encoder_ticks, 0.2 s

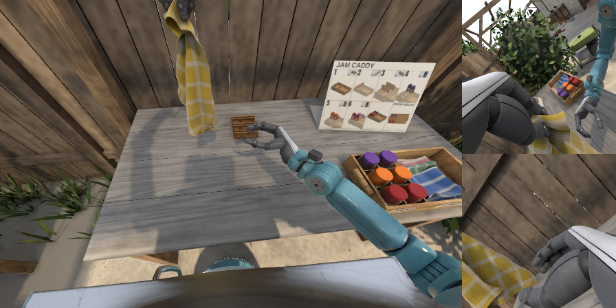R joints 7 37 -26 119 40 -10 83, 466 -93 1034, 25 97 0, 97 -25 0, 36, tips 15 21 125, 21 72 125, 4 72 125. L joints 113 22 -72 57 134 -86 -49, 505 48 1313, -4 -26 -96, 12 96 -26, 0, tips 13 -38 124, 21 -49 125, 2 -49 125. Torso joints 347. Base. Camera 129 -6 1394, 60 -5 -80, -8 -100 0
2122,2467,1751,3398,2508,1936,2998,36,15,21,125,21,72,125,4,72,125,3330,2293,1223,2696,3573,1066,1494,0,13,-38,124,21,-49,125,2,-49,125,347,0,0,2048

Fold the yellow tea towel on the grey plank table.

2122,2467,1751,3399,2508,1936,2998,36,15,21,125,21,72,125,4,72,125,3330,2230,1239,2579,3588,972,1402,0,19,-72,107,18,-25,112,5,-39,118,347,0,0,2048
